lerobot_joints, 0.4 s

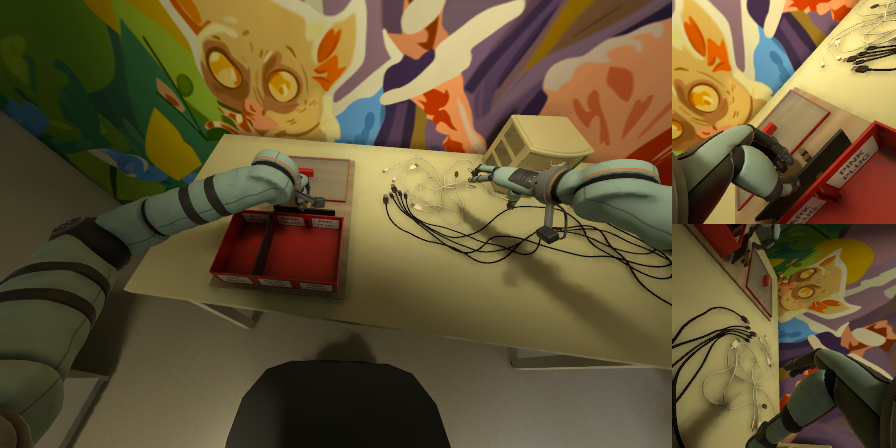R joints 28 85 -21 118 70 -46 11, 539 -337 141, 40 -21 -89, 70 70 15, 81, tips 13 -10 103, 18 89 104, 3 90 105. L joints 65 44 -54 110 68 -102 98, 543 97 78, -4 0 -100, -100 8 4, 13, tips 11 -27 104, 18 -53 105, 4 -54 105. Torso joints 171. Base. Head 2 44. Camera 187 1 533, 55 2 -84, 3 -100 -1
{"right_j1.pos": 28.3, "right_j2.pos": 85.0, "right_j3.pos": -20.6, "right_j4.pos": 118.3, "right_j5.pos": 70.4, "right_j6.pos": -45.7, "right_j7.pos": 10.7, "right_grip.pos": 100, "right_thumb_x.pos": 12.8, "right_thumb_y.pos": -10.4, "right_thumb_z.pos": 103.3, "right_index_x.pos": 17.8, "right_index_y.pos": 89.1, "right_index_z.pos": 104.2, "right_middle_x.pos": 3.4, "right_middle_y.pos": 89.7, "right_middle_z.pos": 105.2, "left_j1.pos": 65.2, "left_j2.pos": 44.2, "left_j3.pos": -53.7, "left_j4.pos": 109.8, "left_j5.pos": 68.2, "left_j6.pos": -102.1, "left_j7.pos": 97.6, "left_grip.pos": 17, "left_thumb_x.pos": 10.8, "left_thumb_y.pos": -27.3, "left_thumb_z.pos": 104.1, "left_index_x.pos": 18.1, "left_index_y.pos": -53.1, "left_index_z.pos": 104.8, "left_middle_x.pos": 3.5, "left_middle_y.pos": -53.5, "left_middle_z.pos": 105.0, "t1.pos": 171.0, "forward.pos": 0.0, "left.pos": 0.0, "turn_left.pos": 0.0, "pan.pos": 1.6, "tilt.pos": 44.0}

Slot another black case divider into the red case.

{"right_j1.pos": 28.3, "right_j2.pos": 85.0, "right_j3.pos": -20.6, "right_j4.pos": 118.3, "right_j5.pos": 70.4, "right_j6.pos": -45.7, "right_j7.pos": 10.7, "right_grip.pos": 100, "right_thumb_x.pos": 12.6, "right_thumb_y.pos": -10.3, "right_thumb_z.pos": 103.3, "right_index_x.pos": 17.8, "right_index_y.pos": 89.0, "right_index_z.pos": 104.3, "right_middle_x.pos": 3.4, "right_middle_y.pos": 89.6, "right_middle_z.pos": 105.3, "left_j1.pos": 63.8, "left_j2.pos": 43.5, "left_j3.pos": -54.4, "left_j4.pos": 108.3, "left_j5.pos": 66.6, "left_j6.pos": -100.1, "left_j7.pos": 96.3, "left_grip.pos": 17, "left_thumb_x.pos": 10.6, "left_thumb_y.pos": -27.0, "left_thumb_z.pos": 104.1, "left_index_x.pos": 18.1, "left_index_y.pos": -53.1, "left_index_z.pos": 104.8, "left_middle_x.pos": 3.3, "left_middle_y.pos": -54.2, "left_middle_z.pos": 105.2, "t1.pos": 171.0, "forward.pos": 0.0, "left.pos": 0.1, "turn_left.pos": 0.0, "pan.pos": 1.5, "tilt.pos": 43.9}
